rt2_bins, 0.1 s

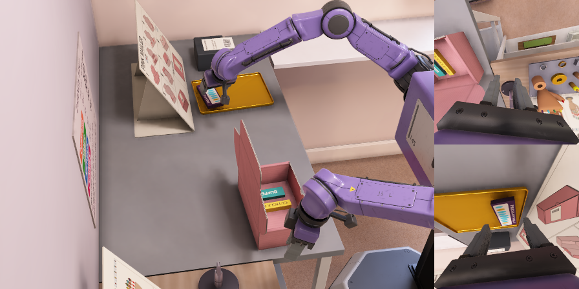R 630 -477 80, 12 -56 -82, 98 22 0, 70. L 538 242 144, 22 -7 -97, 34 94 1, 30. Camera 805 991 1186, -9 -73 -68, -99 13 0

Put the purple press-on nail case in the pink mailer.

0 128 120 118 145 131 128 66 128 128 128 128 128 128 174
